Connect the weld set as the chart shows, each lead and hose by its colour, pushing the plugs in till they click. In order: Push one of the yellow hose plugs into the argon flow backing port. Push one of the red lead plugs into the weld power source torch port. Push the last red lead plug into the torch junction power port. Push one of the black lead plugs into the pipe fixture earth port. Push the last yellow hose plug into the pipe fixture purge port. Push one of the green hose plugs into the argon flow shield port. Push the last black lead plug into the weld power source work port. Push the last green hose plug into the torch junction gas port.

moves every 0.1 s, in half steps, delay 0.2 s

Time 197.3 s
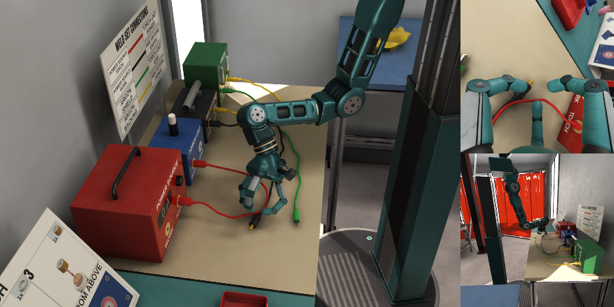C539 R505722470468574441406466507038t500473636i523513636m477514636e568677529

R478512461
R472514451
R475516454
R485526469
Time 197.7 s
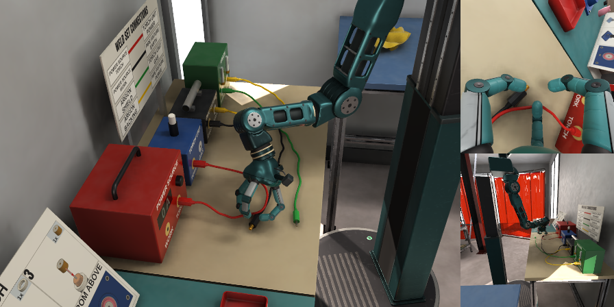C539 R501724463468574441406466507041t500471636i525514636m476514636e563675525

R493532486
R499530496
R501522504
R507512513
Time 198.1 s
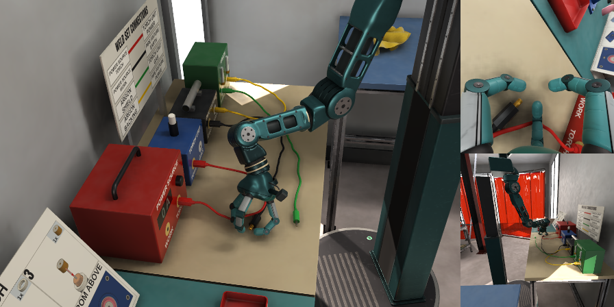C539 R499730459468574441406466507041t500471636i525514636m475514637e560673523

R512506521
R516502528
R518500534
R519500536m499500500
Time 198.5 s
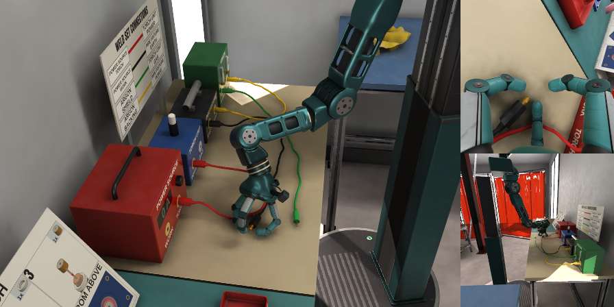C539 R501732463468574441406466507041t500471636i525514636m475514637e562675525

R516500534
R514500529
R512500521
R507502513
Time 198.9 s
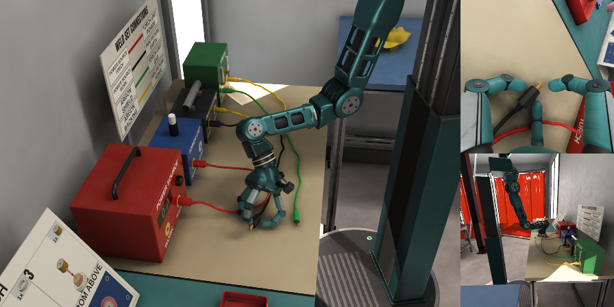C539 R504732469468574441406466507042t500471636i525514636m475514637e566676528

hold
R501500502499500498500
hold
R500500500
